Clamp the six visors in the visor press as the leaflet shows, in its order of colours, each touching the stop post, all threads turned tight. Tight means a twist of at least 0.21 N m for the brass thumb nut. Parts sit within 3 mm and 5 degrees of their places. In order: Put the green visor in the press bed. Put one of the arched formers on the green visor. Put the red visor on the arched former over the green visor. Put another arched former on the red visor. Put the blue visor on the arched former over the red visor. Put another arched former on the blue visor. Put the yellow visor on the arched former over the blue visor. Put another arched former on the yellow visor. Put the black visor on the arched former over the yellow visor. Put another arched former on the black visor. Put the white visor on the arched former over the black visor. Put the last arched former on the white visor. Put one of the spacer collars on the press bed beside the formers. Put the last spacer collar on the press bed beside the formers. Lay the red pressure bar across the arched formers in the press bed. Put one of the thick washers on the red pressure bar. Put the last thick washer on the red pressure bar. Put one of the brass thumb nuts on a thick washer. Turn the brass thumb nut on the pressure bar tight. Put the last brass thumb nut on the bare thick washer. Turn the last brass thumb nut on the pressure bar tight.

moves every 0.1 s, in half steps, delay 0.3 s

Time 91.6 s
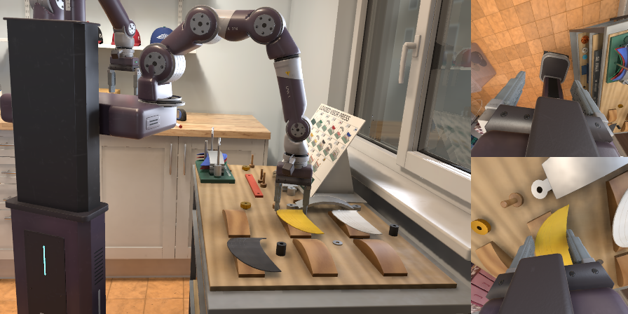C514 R544605531500600500599500484065e517483537 L398544656500600501595500470094e374442610

R457450568500562500500
R453460576501570502500
R452466579501574502500
R454466578503574501500
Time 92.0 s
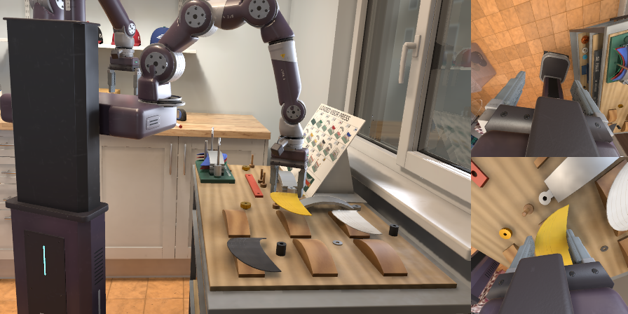C514 R540594538501600499592499461065e513473542 L398544656500600501596500470094e374442610

R452464579503574501500
R449462578503572501500
R451462577501572502500
R452462579501574502500
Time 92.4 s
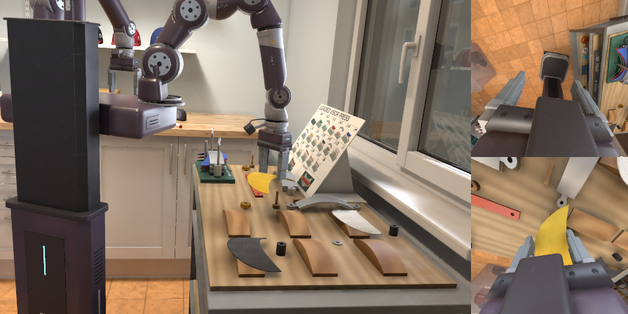C514 R530586555501600499558499419065e506464553 L398544656500600501595500470094e374442610

R452462579503574501500
R452464579503574501500
R451464577503574501500
R451464577503574501500
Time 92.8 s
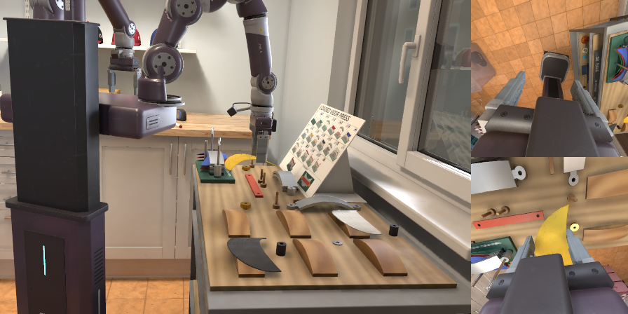C514 R520578572500600499508499400065e498456565 L398544656500600501595500470094e374442610

R452468579503572501500
R452474579501572502500
R454480578503574501500
R454484578503574501500
